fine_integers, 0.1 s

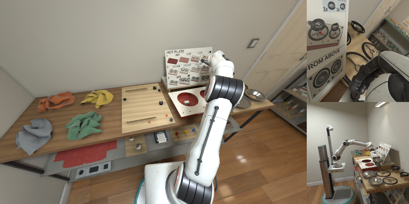R 710 -432 91, -1 0 -100, 35 -93 0, 15, tips 13 47 175, 36 80 177, 8 87 178, -15 61 79, -31 59 72. Base. Head -5 45. Camera 24 148 621, 70 -6 -71, -9 -100 0
71048,-43166,9113,30882,5662,-89,1517,1310,4720,17508,3555,8028,17695,764,8706,17813,-1450,6062,7948,-3106,5925,7210,0,0,0,-873,7869

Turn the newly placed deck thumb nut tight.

70952,-43225,9129,30906,5626,-116,2527,1510,4120,17508,3555,8928,17695,764,9306,17813,-1450,5962,8148,-3106,5825,7410,-7,0,0,-874,7839
